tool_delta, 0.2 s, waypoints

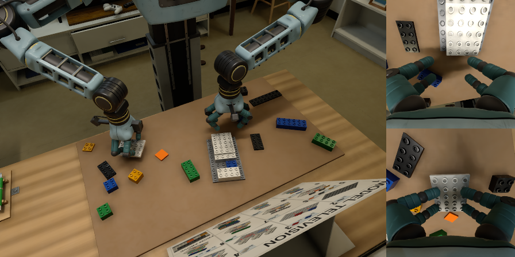R -229 642 489, 0 100 0, 15 0 99, 30, tips 19 -23 109, 19 23 109, -19 29 113, -19 -29 113. L 80 620 552, 1 100 -1, -100 1 -9, 53, tips 19 35 118, 19 -35 117, -19 -36 118, -19 35 118. Base. Camera 682, -4 75 66, 100 5 0

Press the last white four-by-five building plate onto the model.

R500500502t500500500i500500500m500487489r500514487 L500500500500500500501t500499500i500500500m500500500r500500501 B500500500
